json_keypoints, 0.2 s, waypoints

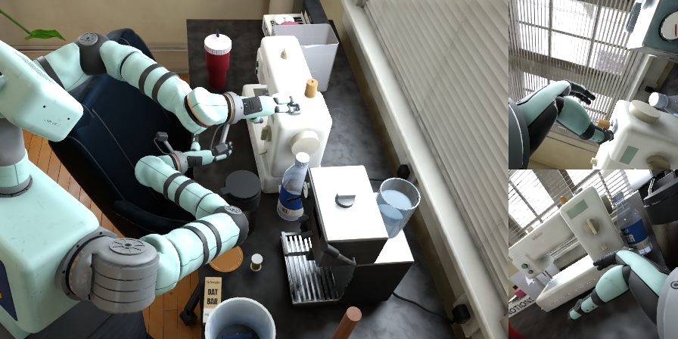R 585 5 119, 92 35 -19, 36 -93 0, 81, tips 13 -10 103, 18 89 104, 3 90 105. L 573 -186 350, 70 -1 -71, -53 66 -53, 63, tips 13 -2 104, 18 -77 105, 4 -77 105. Camera -102 -584 1082, 54 35 -77, 62 -78 8
{"right": {"points": [474.5, -37.1, 141.6, 566.7, 51.8, 118.8, 602.5, -42.2, 118.7], "thumb": [12.6, -10.5, 103.3], "index": [17.8, 89.1, 104.2], "middle": [3.4, 89.7, 105.3]}, "left": {"points": [489.3, -184.8, 435.6, 551.3, -158.6, 328.0, 595.5, -213.2, 372.1], "thumb": [12.7, -1.9, 104.2], "index": [17.5, -77.4, 105.2], "middle": [3.6, -77.4, 105.1]}}

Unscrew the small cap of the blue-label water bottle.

{"right": {"points": [474.3, -36.8, 141.7, 566.5, 52.1, 118.9, 602.3, -41.9, 118.9], "thumb": [12.6, -10.3, 103.3], "index": [17.8, 89.0, 104.3], "middle": [3.4, 89.6, 105.3]}, "left": {"points": [488.7, -200.8, 421.5, 553.7, -169.1, 317.7, 590.8, -231.0, 353.1], "thumb": [12.6, -3.4, 104.2], "index": [17.5, -76.1, 105.2], "middle": [3.6, -76.2, 105.1]}}
